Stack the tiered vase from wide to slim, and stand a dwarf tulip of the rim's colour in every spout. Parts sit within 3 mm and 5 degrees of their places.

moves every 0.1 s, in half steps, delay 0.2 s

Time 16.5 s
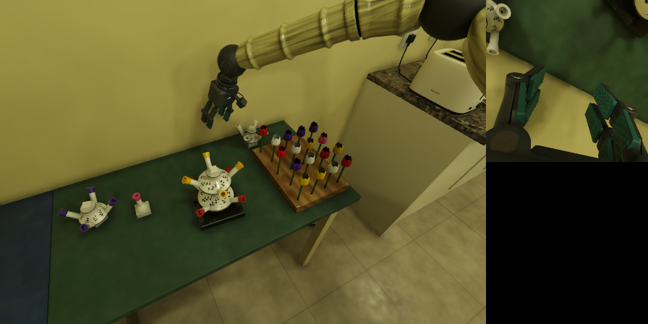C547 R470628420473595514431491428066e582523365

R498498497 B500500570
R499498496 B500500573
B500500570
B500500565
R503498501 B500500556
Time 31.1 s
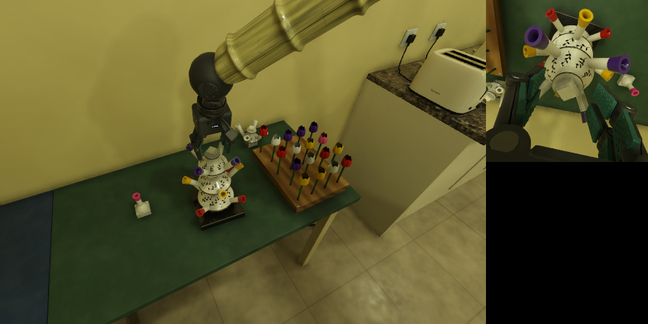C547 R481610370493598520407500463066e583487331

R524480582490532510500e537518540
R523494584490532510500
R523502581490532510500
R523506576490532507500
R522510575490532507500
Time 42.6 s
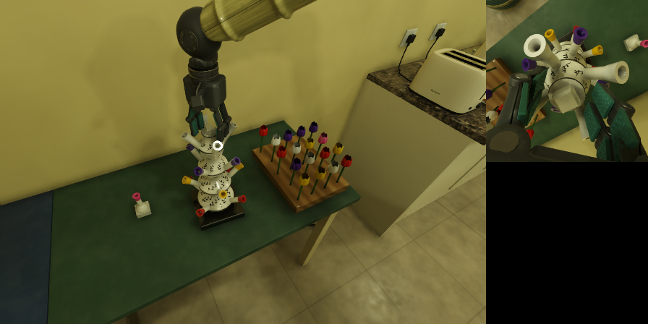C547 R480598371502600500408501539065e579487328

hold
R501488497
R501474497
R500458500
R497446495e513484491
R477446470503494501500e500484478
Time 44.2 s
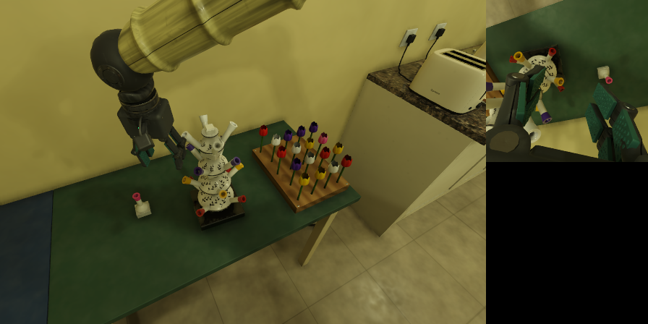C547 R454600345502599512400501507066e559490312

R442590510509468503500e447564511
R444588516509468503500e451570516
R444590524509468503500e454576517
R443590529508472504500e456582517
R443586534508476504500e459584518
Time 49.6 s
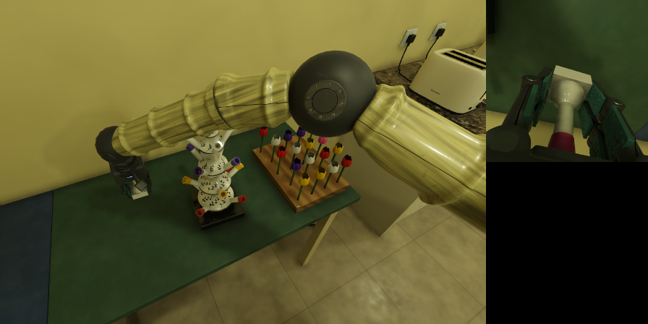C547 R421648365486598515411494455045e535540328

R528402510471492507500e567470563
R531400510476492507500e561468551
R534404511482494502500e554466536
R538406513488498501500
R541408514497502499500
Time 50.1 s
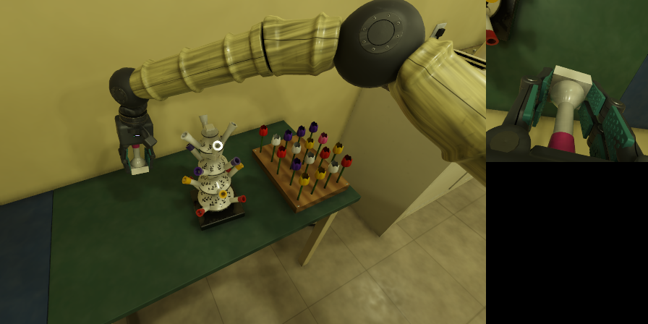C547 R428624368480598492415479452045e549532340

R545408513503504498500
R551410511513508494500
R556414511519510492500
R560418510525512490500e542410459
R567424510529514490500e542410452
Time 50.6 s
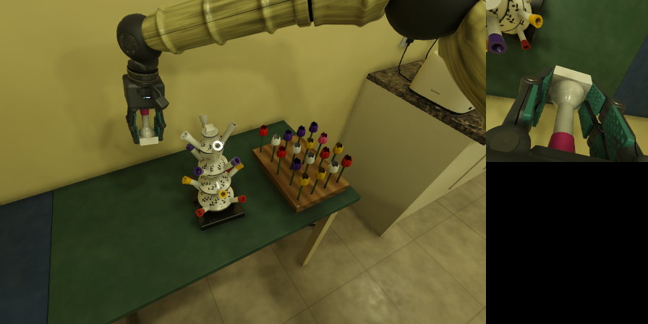C547 R442597372482598499412484456045e564510340

R577436506529514490500
R587448504528512491500
R593468498519508492500
R595486491
R584506489e565462497
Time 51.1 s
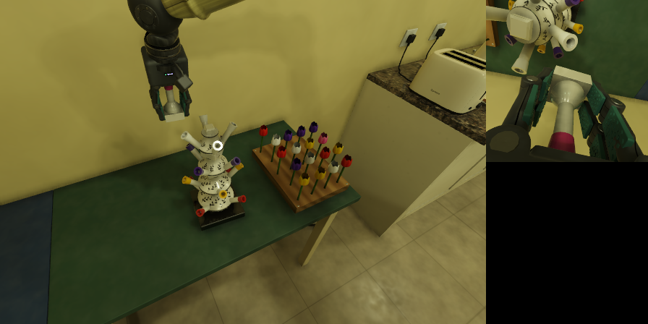C547 R461582374489597523407499463046e575490329

R569516487e554474502
R548518489e534484501
R531514489e521490498
R514508493
R507502500
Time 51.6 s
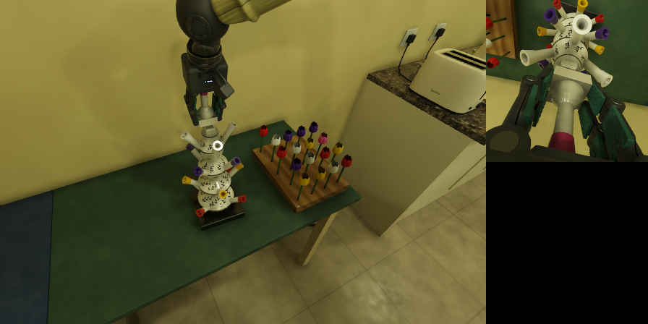C547 R479584371491597525407500464046e590479326

hold
hold
R499498498
R498498497
R497498495
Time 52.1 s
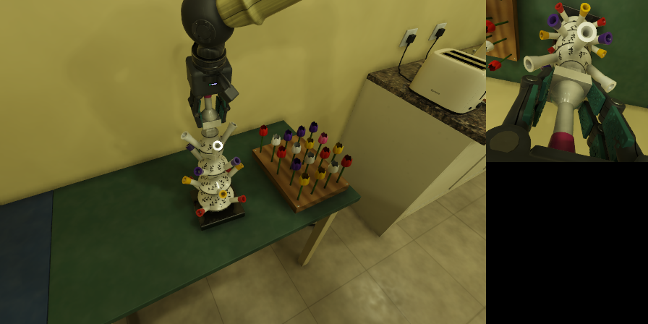C547 R481585371491597524407501464046e592479326

hold
hold
R499498498
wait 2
R500506500501498502500
R500514500
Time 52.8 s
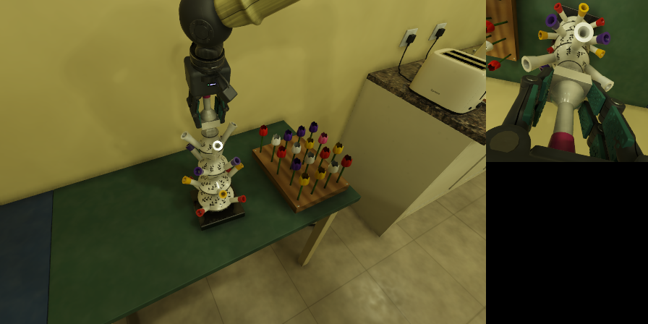C547 R480585370491597524407501464046e591479326

R500516500
R499516498
R501516497
R502514499
R500512500
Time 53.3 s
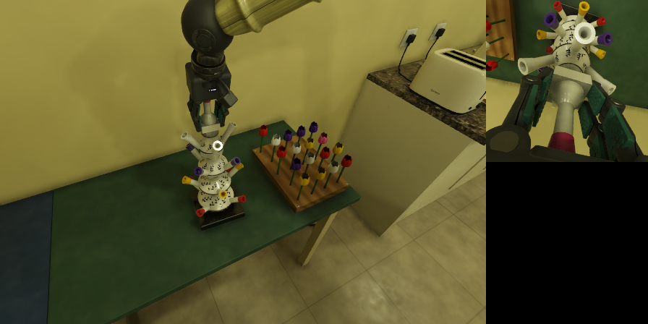C547 R480588371490596525407500463046e590479326

R499510498
R499506498
R499502498
hold
hold
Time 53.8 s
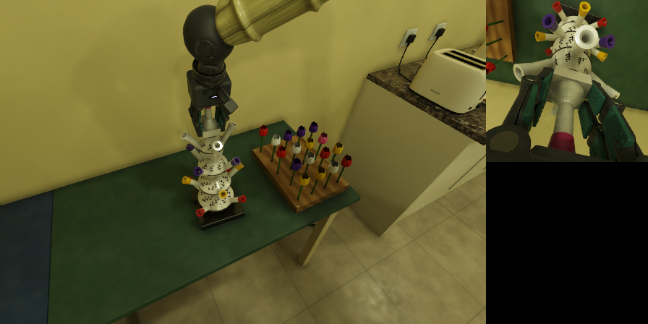C547 R480592371491596525407500463046e589480326

hold
hold
R502500499
hold
R500500500
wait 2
R500500500500500500520
hold
R501500502
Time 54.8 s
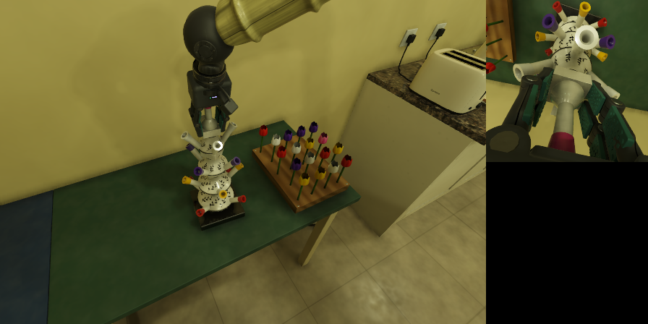C547 R480592371491596525407500463046e589480326

hold
hold
R498500497
hold
hold
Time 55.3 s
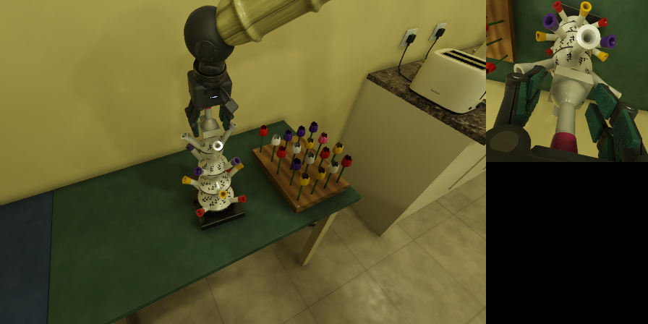C547 R481592371491596525407500463066e589480326

hold
R504482495e512496504
R505464489
R507442486
R508428480
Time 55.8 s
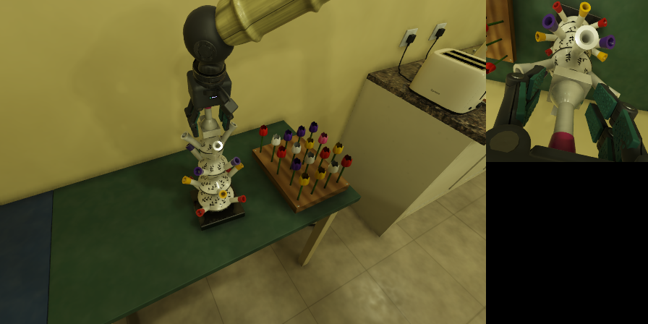C547 R481590370491596525407500463066e591479326

R507418478
R507422478e530478484
R501430480495506503500
R494442485494512506500
R497470499498506501500
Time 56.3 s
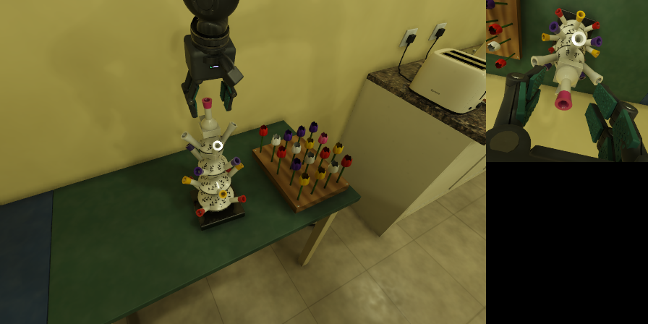C547 R482572365490596525407500463066e597473321

R502494511502494496500
R505512511502492496500
R503518505502494496500
hold
R498502497
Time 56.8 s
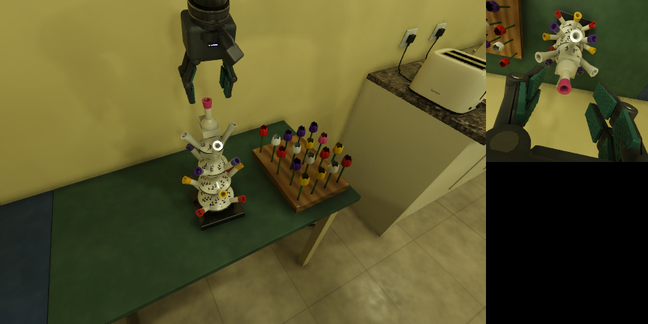C547 R483566366490597524407499464066e599472321

hold
hold
hold
hold
R501496497
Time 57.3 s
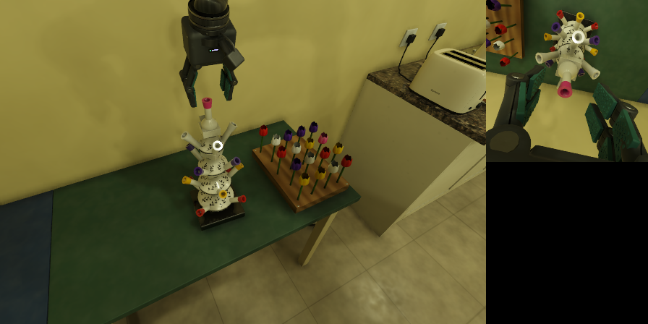C547 R483567365491597524407500463066e599472321

R501484497e504486502
R500468500e502470503
R500454500e503458501
R499448498e503456498
R499452498e503458498
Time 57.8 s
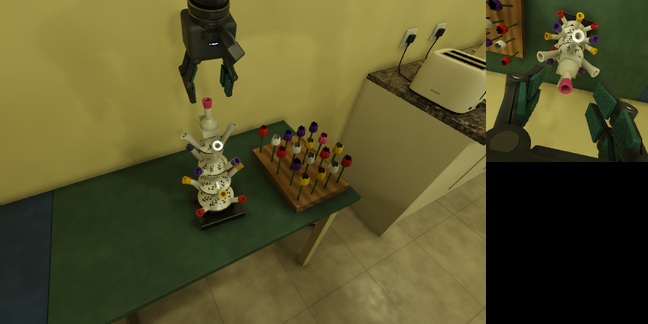C547 R483562366491597524407500463066e599467321

R499460498e502460499
R499462498e500460500
R499460498e502458499
R502458499e502458499
R502464499e501460502
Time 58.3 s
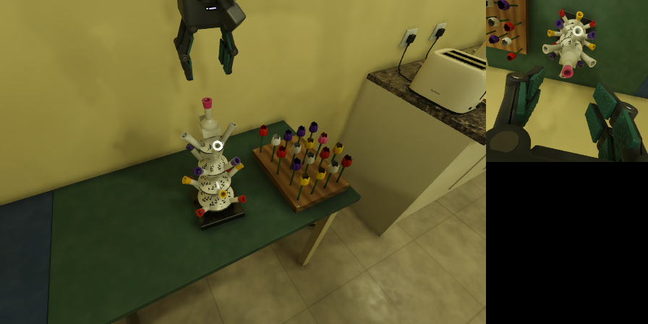C547 R483550365491597524407500463066e599458321

R500478500e498468504
hold
hold
hold
hold
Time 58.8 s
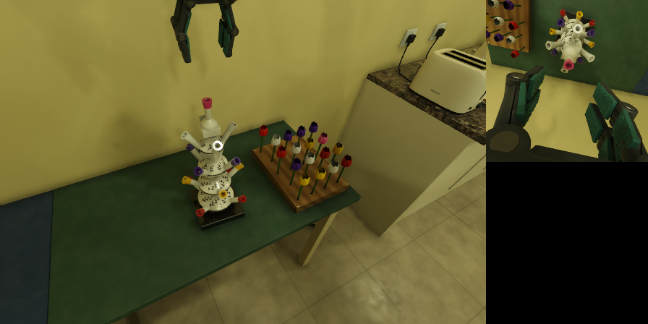C547 R483543365491597524407500463066e599449321

hold
R502512496500502507500
R507528496498506516500
R517546496495508525500
R525556495494512531500
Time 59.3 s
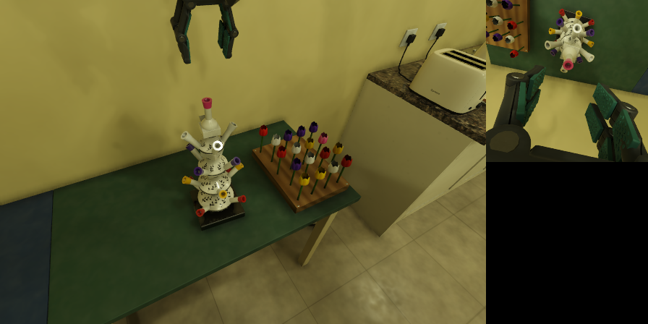C547 R483544365489596524407499464066e600449321

R533560492492514534500
R534558489492514534500e554496516
R535552491489512534500e551498514
R536550493489512534500e539496505
R536546493489514534500e531494499
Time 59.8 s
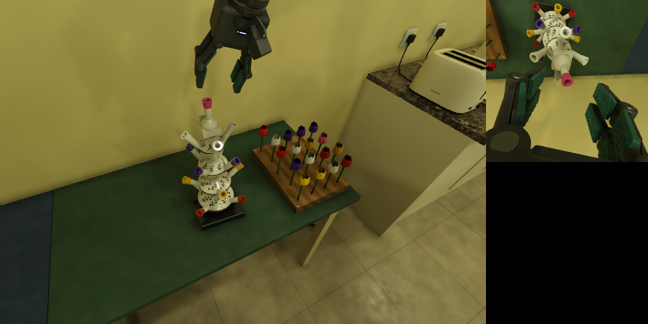C547 R489559364465591522408471475066e612447324

R538546491488514532500e522494497
R539544493488514532500
R537544494486514533500
R535542495485512532500
R537542494485512532500
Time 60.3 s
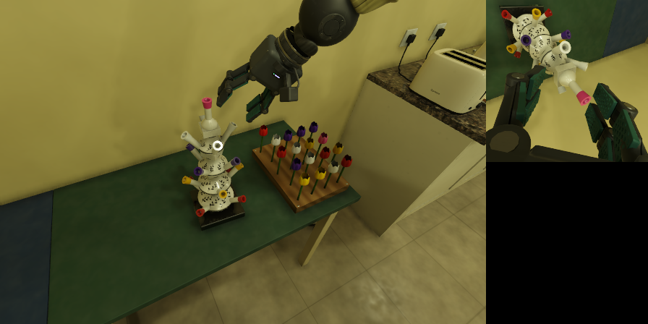C547 R500572362440578519420441491066e618446324

R537542494485514532500
R536538493484512530500
R536538493482512531500e534544569
R538540496480512531500e539554575
R539540498481512530500e549566580
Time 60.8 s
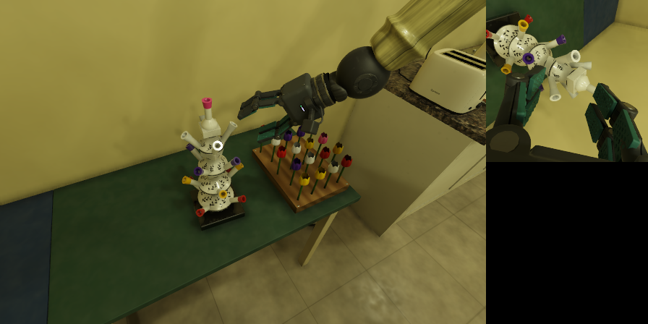C547 R510584361422560517441420510066e622451332

R540538495481514530500e557576584
R540538495479514529500e562584584
R541538496479512529500
R541538496480512528500
R543538495477512527460
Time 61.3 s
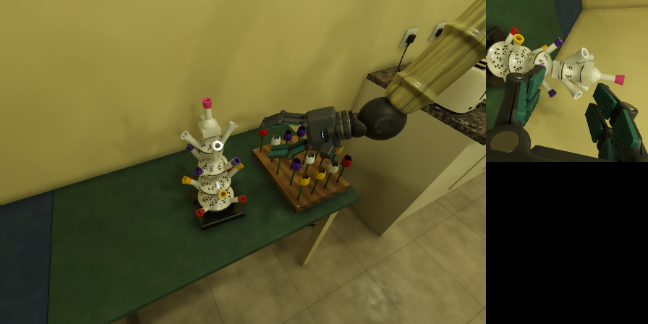C547 R521595360410539519468411533066e635469353

R543536495476514526500
R544538497476514526500
R544538497476514526500
R546538500475516524500e570606532
R546538500475516524500e566600526
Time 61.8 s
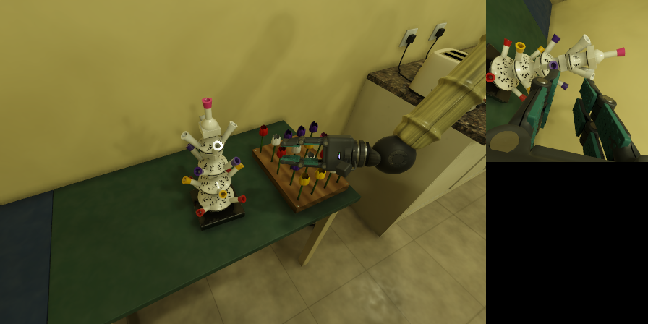C547 R534606359405518526499417556026e659504374

R549540498474516522500e567600517
R550540500476516521500e569600509
R552540501475516520500
R550540502475518520500
R550542502473520518500
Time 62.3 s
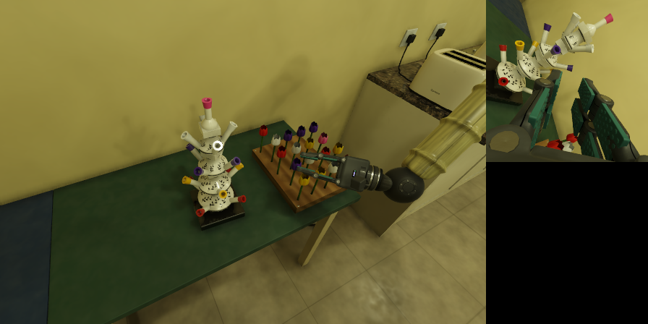C547 R546616360407507536523433571026e674526377

R553544503473520518500
R557542505475522517500e558572482
R559544508475522512500e527540489
R559546508475524512500e511526498
R561548512475526512500e501520502
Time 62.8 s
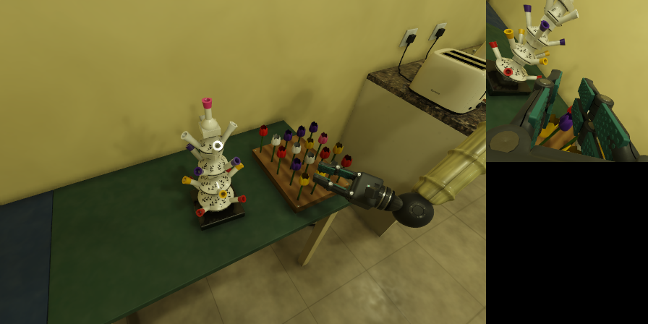C547 R561628361415503553547458578026e691549374

R566548516476528511500e509524499
R567548520477528508500e527530486
R569552523476530507500e544536475
R568552529477530506500e554540469
R572554538481530503500e556538465
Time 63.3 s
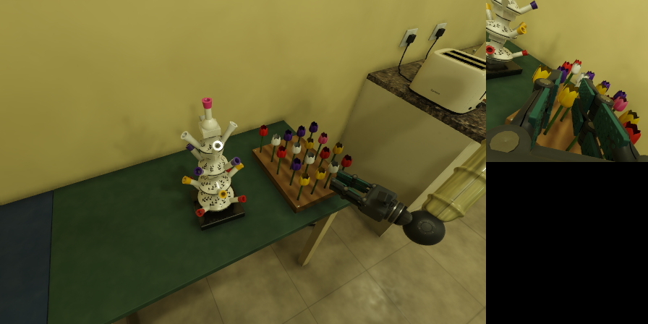C547 R579641365430509571569483571026e696557372

R569552548483530504500e553530464
R562546552485526503500e545526470
R544536547488520501500e534516475
R534528540492516498500e525512480
R517510522497508499500e517510486
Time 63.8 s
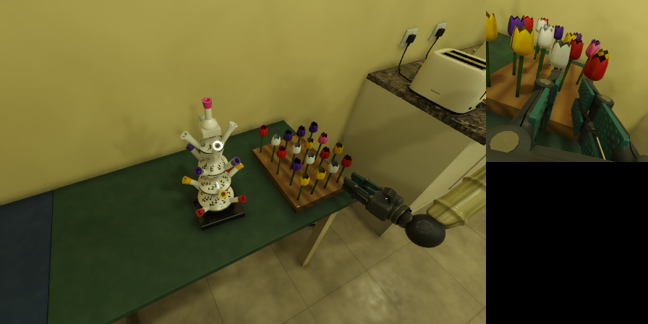C547 R596655376449519584585497552026e709566364

R503500505e505502497
hold
hold
hold
R499498498
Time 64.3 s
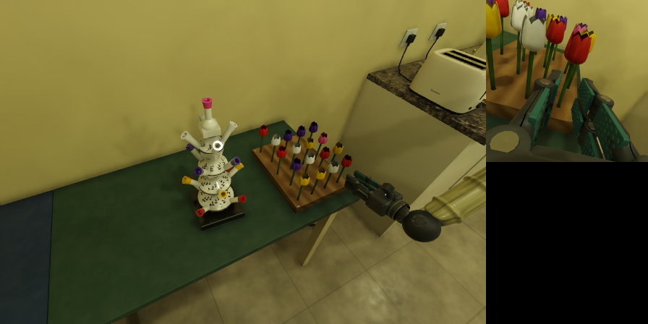C547 R601659382456523587589499546026e713567361

hold
R498498497
hold
hold
hold
R491504518
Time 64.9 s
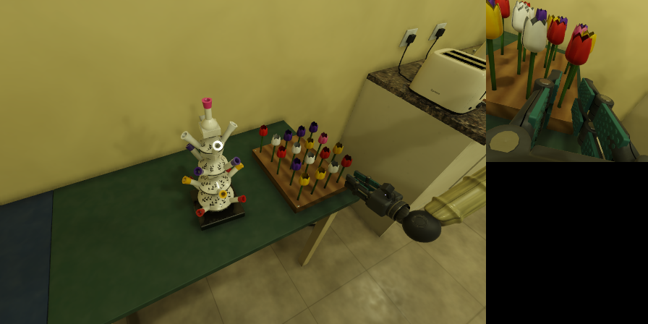C547 R601659381456523587589499546026e713567361

R481510537
R473512550
R474512551
R483508536
R489504519
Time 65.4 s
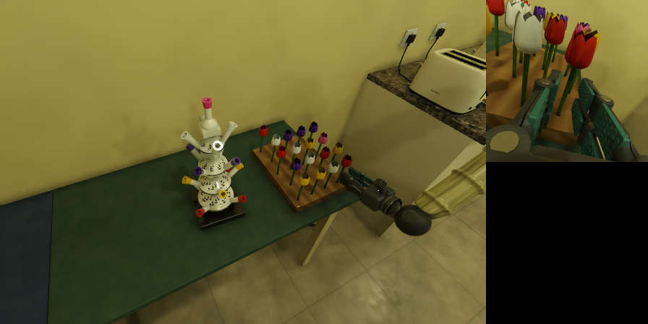C547 R597660388455523587589499546026e702562369

R493502507
hold
hold
R502498499500500500474
R500498500
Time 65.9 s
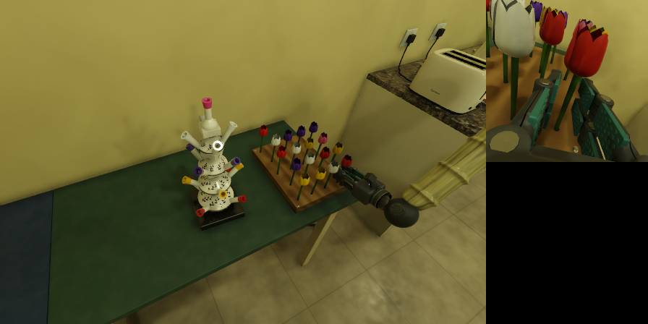C547 R594662394456523587589499546026e694558373

hold
hold
hold
hold
R499486498
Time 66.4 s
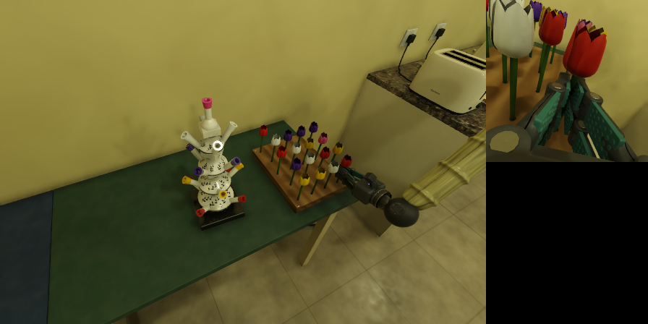C547 R594662394456523587589498546005e694558373

R499474498
R498466497e600552437
R498462497e597554432
R499460498
R500458493500498500500
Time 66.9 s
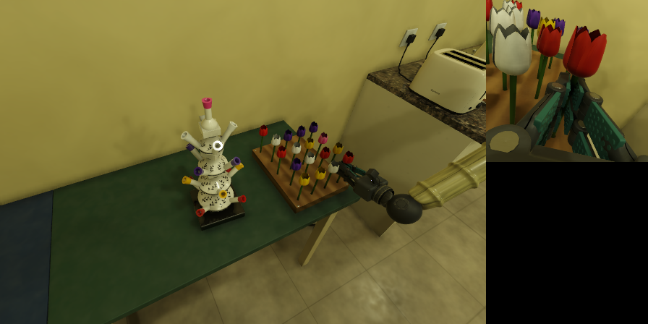C547 R594656394456523587589498545005e707564365

R508446476503494498500
R516438460507490493500
R503448437509486489500
R478468418511482488500
R457490425511484488500
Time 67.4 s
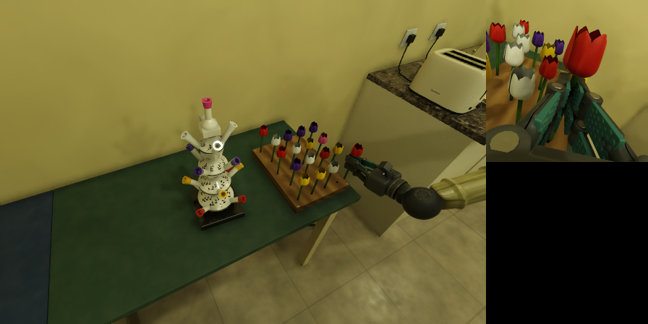C547 R596643388453523585586493550005e729575346

R445502440509486489500
R445506450508486490500
R448506458506488491500
R450506466506490491500e373440594
R448508470508490490500e372454579
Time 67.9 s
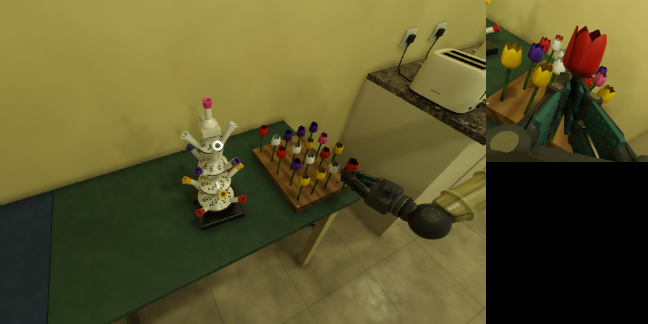C547 R584641370443521579577480561005e718569357

R442510467508488490500e375476565
R431510462509486489500e365486560
R420510460511486488500e355488557
R410512460513484487500e348494547
R405512460513482487500e352494535
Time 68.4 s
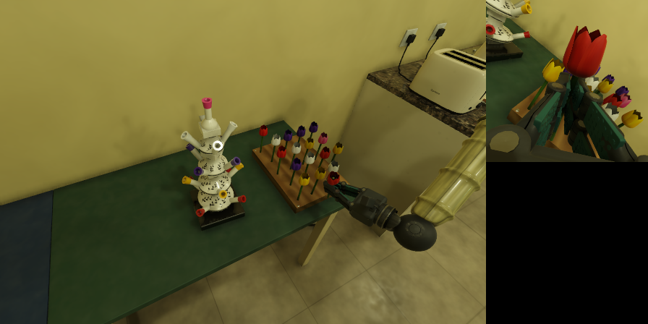C547 R568643361436520574567468567005e683559378

R402512462513482487500
R399510462514482488500
R399510462515484487500
R400508464515484487500
R401506468515486490500
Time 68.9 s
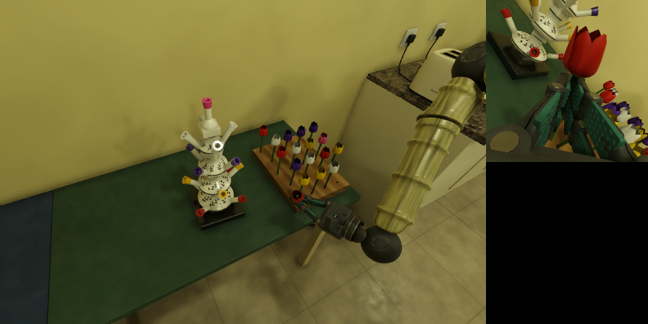C547 R541647350426519565551452571005e643558386

R399506469515486490500
R399504469515488490500
R399502469513488491500
R398500470514490493500
R399498472514492493500
